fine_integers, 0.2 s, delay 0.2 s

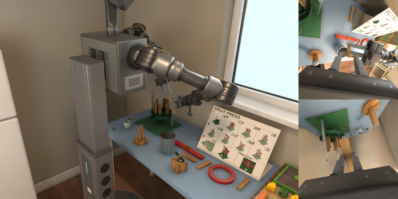R 409 -127 1034, 0 85 -52, -100 0 0, 23. L 410 -78 1100, 0 -51 -86, 0 -86 51, 36. Base. Camera -642 -1034 1667, 62 67 -40, 74 -68 1
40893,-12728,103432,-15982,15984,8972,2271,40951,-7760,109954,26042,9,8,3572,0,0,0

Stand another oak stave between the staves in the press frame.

40887,-12782,103404,-15976,15979,8982,19,40871,-9411,107418,25966,13,-15,3572,-3,0,0
